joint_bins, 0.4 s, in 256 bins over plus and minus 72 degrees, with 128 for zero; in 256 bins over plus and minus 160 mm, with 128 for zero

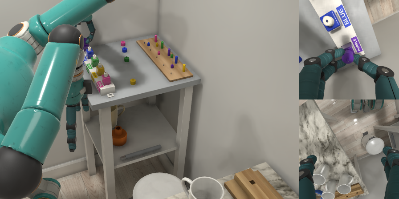R joints 135 81 -58 126 131 -106 -6, 331 -184 241, 0 0 -100, 0 100 0, 126, tips 0 -75 146, 12 74 147, -12 74 147. L joints 146 42 101 119 -114 -71 -129, 223 568 84, 1 0 -100, -100 8 -1, 12, tips 0 15 145, 12 -17 147, -12 -12 146. Torso joints 360. Base. Camera 504 -875 847, 1 80 -60, 100 0 2

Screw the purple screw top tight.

128 128 128 128 128 128 128 255 128 128 128 128 128 128 128 128 128 128 128 128 128 128 128 127 38 128 140 131 128 116 131 128 120 130 128 128 128 128
